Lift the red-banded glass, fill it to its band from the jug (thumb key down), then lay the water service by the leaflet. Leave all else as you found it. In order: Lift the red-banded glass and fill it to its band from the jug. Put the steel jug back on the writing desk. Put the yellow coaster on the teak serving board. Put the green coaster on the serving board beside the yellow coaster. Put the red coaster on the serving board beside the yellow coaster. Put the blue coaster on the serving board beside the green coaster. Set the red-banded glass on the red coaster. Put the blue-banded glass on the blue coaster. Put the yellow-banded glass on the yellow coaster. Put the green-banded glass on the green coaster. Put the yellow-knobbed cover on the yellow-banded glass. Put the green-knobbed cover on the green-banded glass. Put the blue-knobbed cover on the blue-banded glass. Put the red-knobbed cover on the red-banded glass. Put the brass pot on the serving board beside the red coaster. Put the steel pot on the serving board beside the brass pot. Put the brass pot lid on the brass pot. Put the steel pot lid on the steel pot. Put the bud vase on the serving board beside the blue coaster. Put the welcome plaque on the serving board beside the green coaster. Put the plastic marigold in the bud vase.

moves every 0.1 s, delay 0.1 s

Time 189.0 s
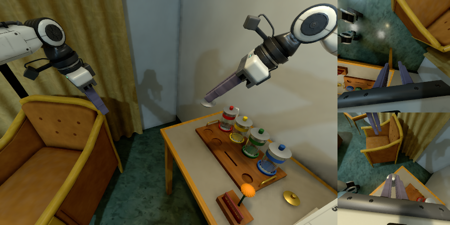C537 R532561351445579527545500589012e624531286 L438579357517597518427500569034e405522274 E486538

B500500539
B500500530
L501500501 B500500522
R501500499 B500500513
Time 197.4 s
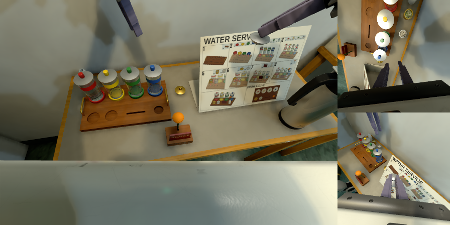C559 R560554345453579540565500576012e634524260 L468572374519597511452499588034e419516301 E500560

L478504501501517505503
L476508500501518505500
L476512500501518505505
L476516501500517505500
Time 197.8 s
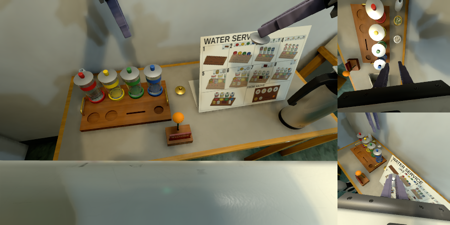C559 R560554345453579540565500576012e634524260 L460575374515598509475495597034e417518301 E500560

L476519501500517505503
L476523501501518505500
L476526501501518505505
L476529501501517506500e494509499
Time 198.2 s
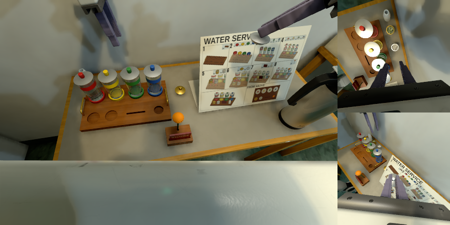C559 R560554345453579540565500576012e634524260 L448586375509599506506494600047e414522301 E500560

L476530502501517505504
L476530501501518505500
L475530501501518505504
L476530501501517505500
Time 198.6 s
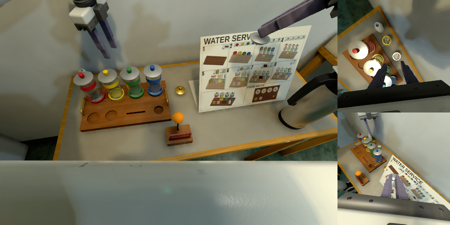C559 R560554345453579540565500576012e634524260 L437599375503600505533494594055e411528300 E500560

L477530502501517505504
L476530502501518505500
L476530502501518505504
L476529502501517505500e496509497
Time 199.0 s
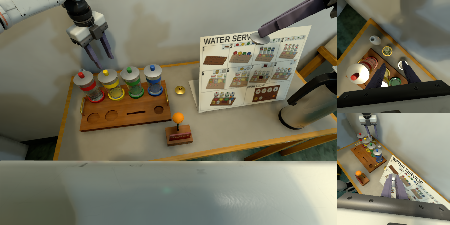C559 R560554345453579540565500576012e634524260 L426613375497600506558496582063e409535299 E500560

L478528502501517505500
L482523501501514504500
L486517501501510503500
L492509500501505502500
